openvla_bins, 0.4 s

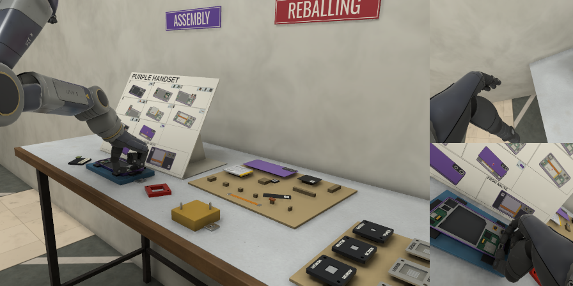R -233 82 934, -9 94 32, 72 -16 68, 4, tips 17 32 107, 18 59 108, 7 45 63, -10 43 56, -22 42 51. L -608 -434 1195, -1 97 25, -40 22 -89, 96, tips 15 12 123, 21 -106 124, 4 -106 125, -13 -107 122, -28 -104 102. Base. Camera 335, 1 -97 -25

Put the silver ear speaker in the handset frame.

128 128 128 128 128 128 8 128 125 130 127 132 129 128 128 128 128 128 128 128 128 128 128 128 128 128 128 128 255 128 128 128 128 128 128 128 128 128 128 128 128 128 128 128 128 128 128
